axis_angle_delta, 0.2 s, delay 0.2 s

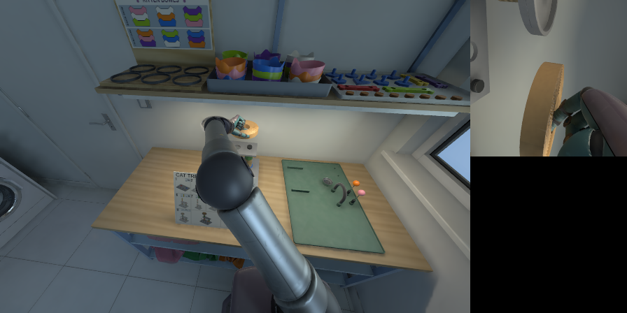R 677 184 412, 29 -76 -58, 95 32 4, 24, tips 15 20 124, 16 72 125, 7 45 63, -10 43 56, -22 41 51. Base. Camera 24 165 864, 72 8 -69, 11 -99 0

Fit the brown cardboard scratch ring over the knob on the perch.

position: 8.3 10.9 0.3; rotation: 0.02 -0.01 1.00 20.4; gripper: 0.9; thumb: 0.2 1.8 -0.4; index: 0.2 -1.9 -0.5; middle: 0.0 -0.1 0.1; ring: 0.0 0.0 0.0; little: 0.1 -0.1 0.1
base: 0.0 0.0 0.0
